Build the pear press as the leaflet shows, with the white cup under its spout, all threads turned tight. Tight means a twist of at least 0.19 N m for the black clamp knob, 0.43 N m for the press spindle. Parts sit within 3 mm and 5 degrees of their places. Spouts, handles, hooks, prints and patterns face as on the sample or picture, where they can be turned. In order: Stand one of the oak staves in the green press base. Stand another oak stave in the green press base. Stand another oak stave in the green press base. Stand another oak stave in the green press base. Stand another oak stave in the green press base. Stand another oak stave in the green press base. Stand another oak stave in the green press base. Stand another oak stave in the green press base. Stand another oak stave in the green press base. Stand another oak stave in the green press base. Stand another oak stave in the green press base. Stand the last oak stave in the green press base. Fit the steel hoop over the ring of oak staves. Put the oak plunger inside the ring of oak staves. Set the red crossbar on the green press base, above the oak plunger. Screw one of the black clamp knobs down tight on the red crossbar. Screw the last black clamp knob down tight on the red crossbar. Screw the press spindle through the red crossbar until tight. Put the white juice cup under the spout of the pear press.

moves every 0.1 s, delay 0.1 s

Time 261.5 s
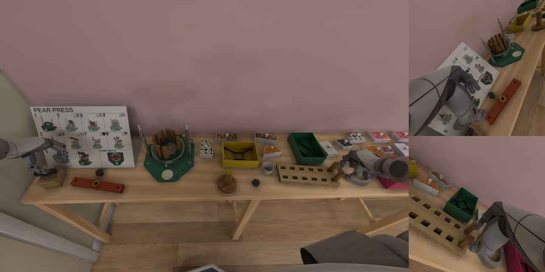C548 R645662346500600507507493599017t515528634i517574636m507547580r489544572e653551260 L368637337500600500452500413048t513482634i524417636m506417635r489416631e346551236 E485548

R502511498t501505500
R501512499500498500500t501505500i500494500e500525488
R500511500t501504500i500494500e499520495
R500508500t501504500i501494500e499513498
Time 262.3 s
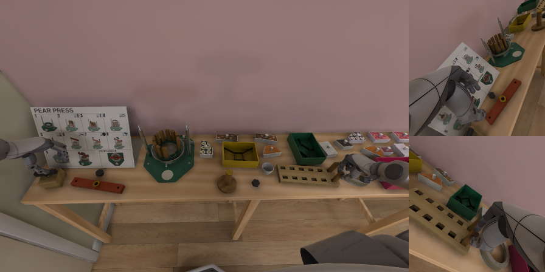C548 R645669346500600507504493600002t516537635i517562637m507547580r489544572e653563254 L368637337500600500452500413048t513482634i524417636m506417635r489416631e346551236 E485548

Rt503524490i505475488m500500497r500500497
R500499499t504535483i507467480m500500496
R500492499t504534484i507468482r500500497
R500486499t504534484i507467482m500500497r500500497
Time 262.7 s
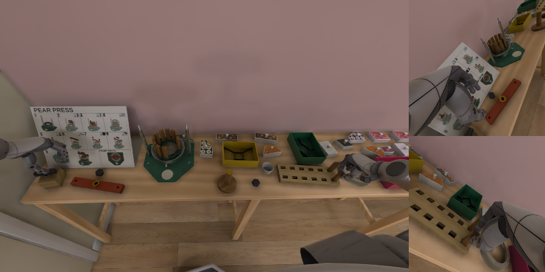C548 R645668346500600506503494600000t517538634i517560635m507547576r489544568e653562254 L368637337500600500452500413048t513482634i524417636m506417635r489416631e346551236 E485548

R498481499t504534484m500500497r500500497
R493480500t504534484m500500497r500500497
R481483501500499500500t504533484m500500497r500501497e499472516
R466487504500498500500t504533484m500500497r500501497e496470528
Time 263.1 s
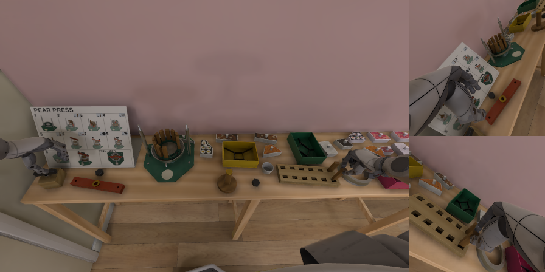C548 R642661347500600507502493600000t517539634i517560635m507547573r489544564e653553257 L368637337500600500452500413048t513482634i524417636m506417635r489416631e346551236 E485548

R454491505500498500500t504533485m500500497r500501497e492470540
R447491507501497500500t504533485m500500497
R445490507500497500500t504533485m500501497r500501498
R445490506500496500500t504533485
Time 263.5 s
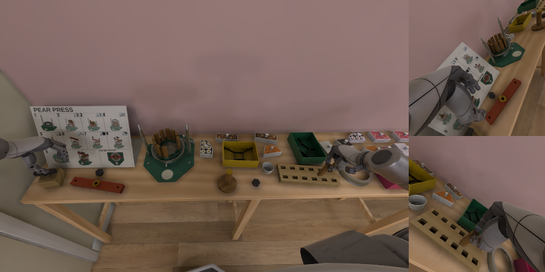C548 R622657350500600507499493600000t517539634i517560635m507548569r489545561e650543271 L368637337500600500452500413048t513482634i524417636m506417635r489416631e346551236 E485548

R445491505500496500500t503533485r500501499
R444492505500495500500t503533485
R444491506500495500500t503533485
R443491507500495500500t503533485
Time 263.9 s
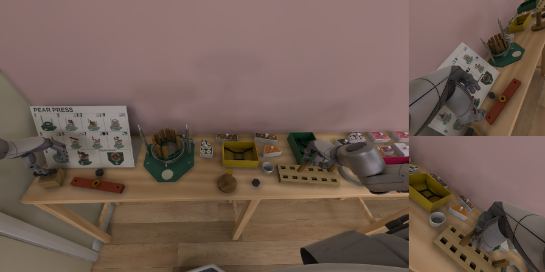C548 R599654353500600507492493599000t517539634i517560635m507548568r489546560e649548277 L368637337500600500452500413048t513482634i524417636m506417635r489416631e346551236 E485548

R443491507500495501500t503533485
R444491507500494500500t503533485e492530522
R444491506500494500500t503533484e490531524
R444491507501495500500t503533484e487533527
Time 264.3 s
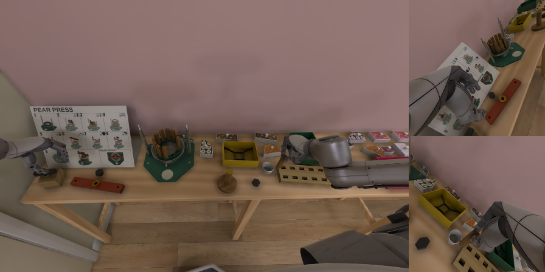C548 R579651355499600506486494599000t517539634i517560635m507548568r489546560e647556282 L368637337500600500452500413048t513482634i524417636m506417635r489416631e346551236 E485548

R444491507501495501500t503533485
R444491507500494500500t503533485
R445491507500494500500t503533485
R444491507500494500500t503533484
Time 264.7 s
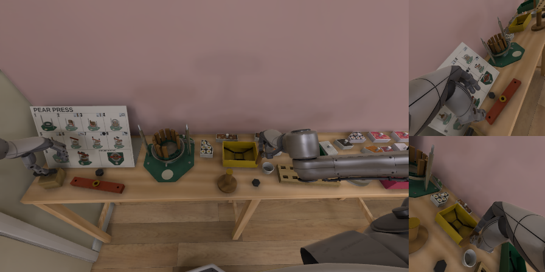C548 R553647359499600506477493597000t517539634i517560635m507548568r489546560e638573297 L368637337500600500452500413048t513482634i524417636m506417635r489416631e346551236 E485548

R445491507500495500500t503533484e468528536
R445491507500495500500t503533484e464525537
R445491507501494501500t503533485e462523535
R444492507501494501500t503533485e459521535
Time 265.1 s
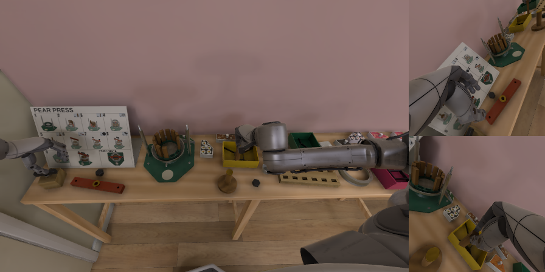C548 R533645362499600506471494595000t517539634i517560635m507548568r489546560e629582307 L368637337500600500452500413048t513482634i524417636m506417635r489416631e346551235 E485548

R445491507500495500500t503533485e456519534
R445491506500495500500t503533484e453516532
R445490507500495500500t503533484e452513530
R445491507501495501500t503533484e451510528
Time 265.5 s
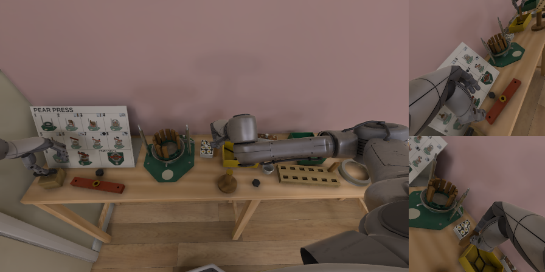C548 R511642365498600506464494593000t517539634i517560635m507548568r489546560e612590321 L368637336500600500452500413048t513482634i524417636m506417635r489416631e346551235 E485548

R445491507500495501500t503533484
R445491506500496501500t503533485
R445490507501496500500t503533485
R446492507501496500500t503533484e448501518
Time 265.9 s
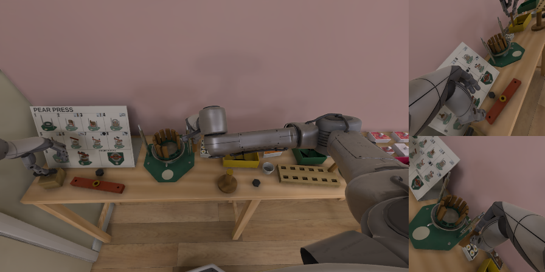C548 R488638368497600506458494591000t517539634i517560635m507548568r489546560e592593331 L368637336500600500452500413048t513482634i524417636m506417635r489416631e347551235 E485548

R450500507t503533484e451501514
R456509505500497501500t503533484e456504508
R470521503t503533484
R484528502501498501500t503533484
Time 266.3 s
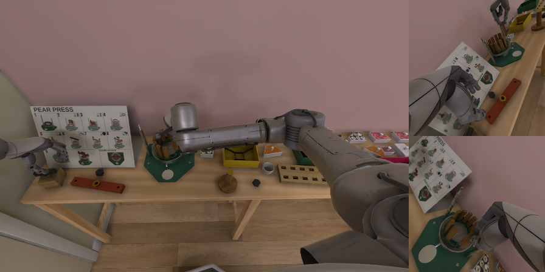C548 R466641371498600505454494588000t517539634i517560635m507548568r489546560e569595337 L368637336500600500452500413048t513482634i524417636m506417635r489416631e347551235 E485548

R496527500t503533484
R501518499t502533484
R502509499t502533484
Rt502533484
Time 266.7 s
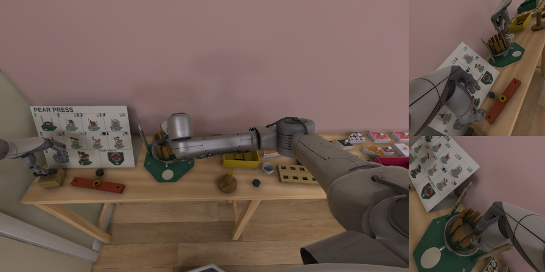C548 R464649371497600506453493588000t517539634i517560635m507548568r489546560e567600335 L368637336500600500452500413048t513482634i524417636m506417635r489416631e347551235 E485548

R502501499t502533484
Rt502533484
Rt502533484
Rt502533484
Rt502533484
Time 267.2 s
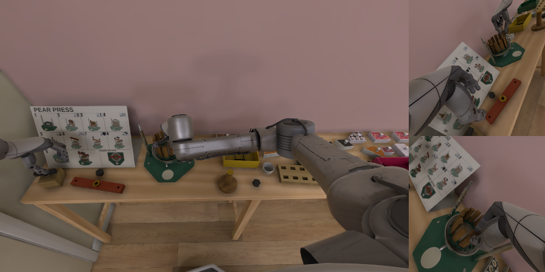C548 R465650371497600506453493588000t517539634i517560635m507548568r489546560e567600335 L368637336500600500452500413048t513482634i524417636m506417635r489416631e347551235 E485548

Rt502533484
R502499500t502533484
R503499500t502533484
Rt502533484
Rt502533484i507466481
Rt502533484
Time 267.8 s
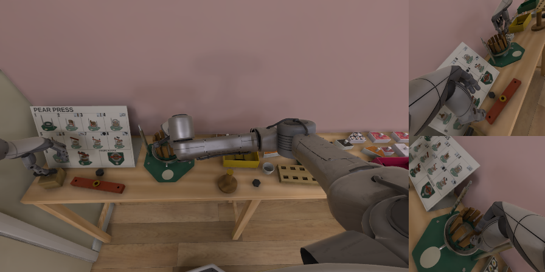C548 R465650371497600506453493588000t517539634i517560635m507548568r489546560e568600334 L368637336500600500452500413048t513482634i524417636m506417635r489416631e347551235 E485548

Rt502533484
Rt502533484
Rt502533484
Rt502533484
Rt502533484
Rt502533484
Rt502533484
Rt502533484
R501500499t502533484
R501502500499501502500t502533484
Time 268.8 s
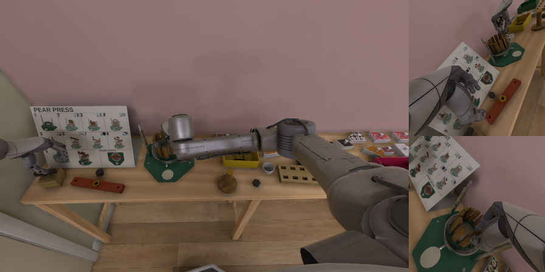C548 R465650371497600506453493588000t517539634i518560635m507548568r489546560e568600334 L368637336500600500452500413048t513482634i524417636m506417635r489416631e347551235 E485548

R502504500t502533484
R502504500t502533484
R502504500t502533484
R501504500t502533484
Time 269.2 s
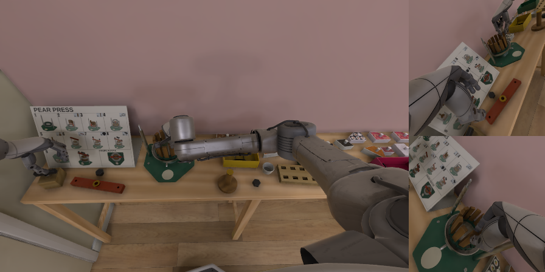C548 R465652372496600505454493588000t517539634i518560635m507548568r489546560e568602334 L368637336500600500452500413048t513482634i524417636m506417635r489416631e347551235 E485548

R501504499t502533484
R501504499t502533484
R501504499t502533484
R501504499t502533484
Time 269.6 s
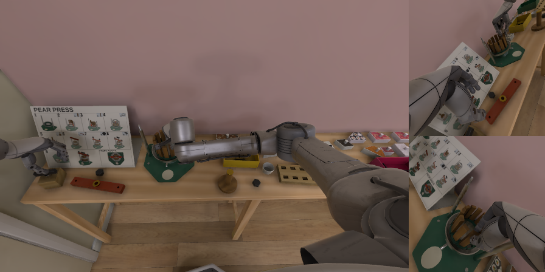C548 R465654372496600505454493588000t517539634i518560635m507548568r489546560e568603333 L368637336500600500452500413048t513482634i524417636m506417635r489416631e347551235 E485548

R502505499t502533484
R502505499t502533484e499500500
R501503499t502533484
Rt502533484
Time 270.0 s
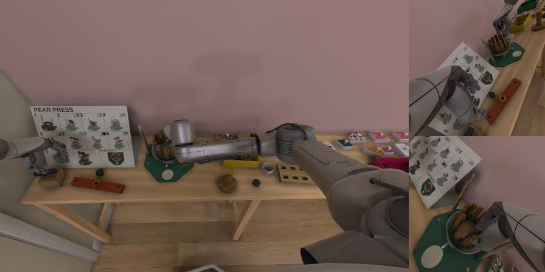C548 R465656372496600506454493588000t517539634i518560635m507548568r489546560e568603333 L368637336500600500452500413048t513482634i524417636m506417635r489416631e347551235 E485548

Rt502533484
Rt502533484
Rt502533484
Rt500517494i503482493
Rt500500501i500499500
Rt500499500i500501500
R502500499
Rt500500499i500500499
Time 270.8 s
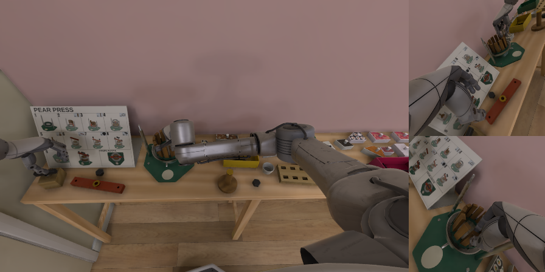C548 R465656372496600506454493588002t516536635i517561636m507548568r489546560e568603333 L368637336500600500452500413048t513482634i524417636m506417635r489416631e347551235 E485548

Ri500501499
R501495499t499496499i499505499m500500501r500500501
R501489499t499492500i499510500m500499505r500498505
R501478500t498490500i499512500m500499504r500499506
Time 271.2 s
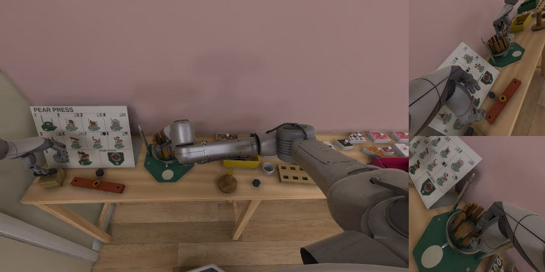C548 R465656372496600505454493588005t516535634i517563635m507548568r489546560e568603333 L368637336500600500452500413048t513482634i524417636m506417635r489416631e347551235 E485548

R501465500500501500500t499494501m500499508r500499506
R504454499500502500500i500503500r500499506e501477513
R509449498500502499500m500500505e504473514
R520454497500503499500r500499503e513476510
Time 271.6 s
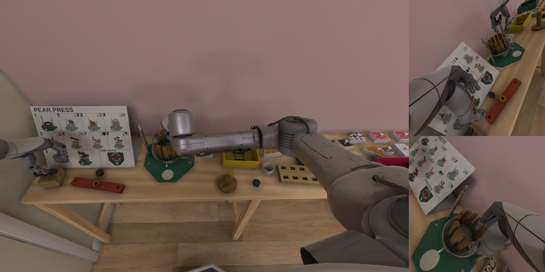C548 R465643372495600506455493589019t515526634i516575635m507547577r489544568e569598336 L368637336500600500452500413048t513482634i524417636m506417635r489416631e347551235 E485548

R534466497500503499500m499500502e525482504
R547482496500504499500e537488497
R555497495500504498500
R557505495500504498500
